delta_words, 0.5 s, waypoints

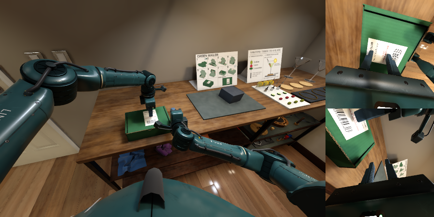R 54 390 404, -6 33 94, -7 -94 32, 30. L -72 428 455, -2 100 5, 25 5 -97, 37. Base. Camera 530, 0 66 75, 100 0 0

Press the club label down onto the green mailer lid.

R right 80 up 27 away 35 tipnear 3 ccw 9 tipleft 2 L right 9 near 32 tipaway 2 open 67 B500500500
